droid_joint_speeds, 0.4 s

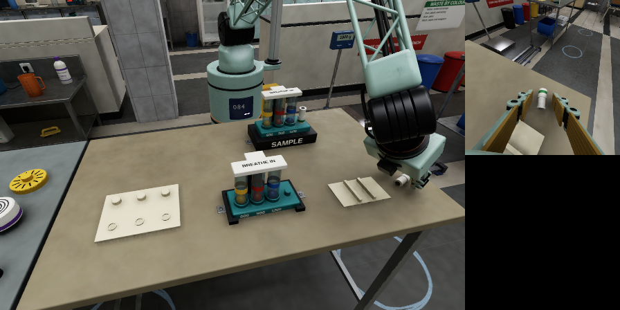R joints -6 54 85 44 63 -135, 840 291 898, -25 60 -76, 93 38 0, 54. Torso joints 112. Base. Camera 1230 -269 1369, -77 15 -61, 21 98 -2

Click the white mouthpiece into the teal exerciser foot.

[-0.01, 0.01, 0.01, 0.01, -0.02, -0.02, 0.69, 0.000, 0.000, 0.000, 0.000]
